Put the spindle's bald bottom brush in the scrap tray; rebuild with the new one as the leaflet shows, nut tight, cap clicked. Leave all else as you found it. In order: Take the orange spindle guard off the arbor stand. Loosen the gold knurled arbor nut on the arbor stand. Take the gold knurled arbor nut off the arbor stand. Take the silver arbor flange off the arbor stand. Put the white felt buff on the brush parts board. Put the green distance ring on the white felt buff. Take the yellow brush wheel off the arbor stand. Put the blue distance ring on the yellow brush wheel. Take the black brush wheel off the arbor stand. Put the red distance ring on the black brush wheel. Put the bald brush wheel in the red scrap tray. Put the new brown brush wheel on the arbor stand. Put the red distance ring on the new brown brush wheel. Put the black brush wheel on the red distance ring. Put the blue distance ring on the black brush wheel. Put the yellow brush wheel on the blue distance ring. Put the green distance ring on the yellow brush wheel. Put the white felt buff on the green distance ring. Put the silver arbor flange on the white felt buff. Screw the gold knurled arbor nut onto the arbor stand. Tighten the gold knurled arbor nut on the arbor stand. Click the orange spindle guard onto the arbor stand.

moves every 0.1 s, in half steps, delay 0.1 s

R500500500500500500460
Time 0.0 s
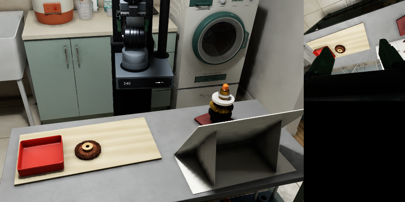C534 R485606531500600500599500513094e484567615

R516506497500504500460
R543516488500508500460
R570528480500512500500
R588536476500516500500
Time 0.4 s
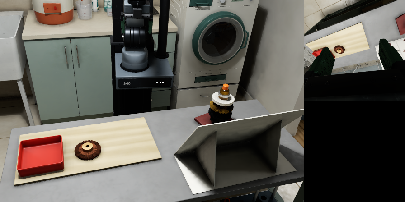C534 R491608530500600499600500509089e483567614

R594538475499520498467
R596538474499520498500
R598538474499520498500
R598540474500520500500
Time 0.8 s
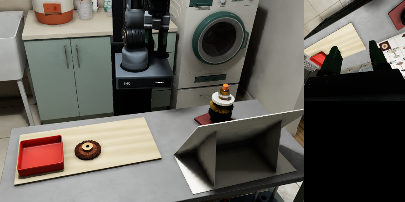C534 R511616525499600499600501495054e485567606

R599540475500520500500
R599540475499518498500
R598538474499518498500
R598540474501520497500
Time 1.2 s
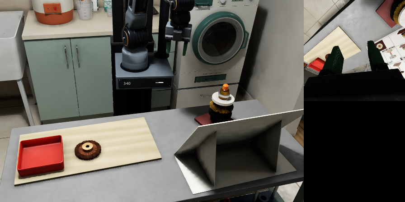C534 R535625519499600500598501479052e493569592

R598540474499520498500
R596540474499520498500
R598538474499520498500
R597540472499520498500
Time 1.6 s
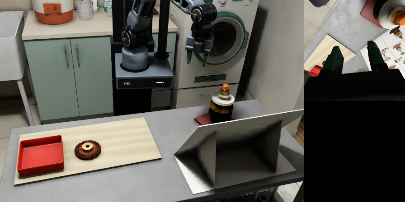C534 R553632514500600500594500467052e502573583

R598540474500520500500
R596540474500518500500
R588536476499516498500
R576532478499516498500
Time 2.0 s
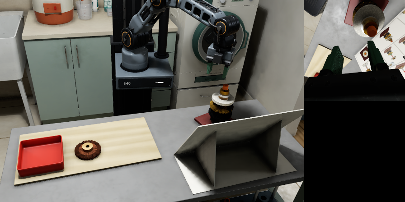C534 R573641509499600500589501454052e516583572

R550520485499512498500
R522510494
hold
hold
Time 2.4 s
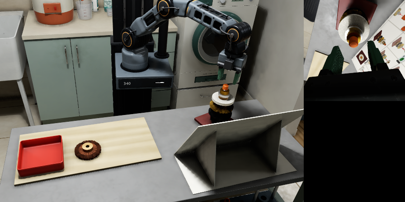C534 R582644507500600500586500448052e524592567

hold
hold
R497518499
R497538499
R497546499
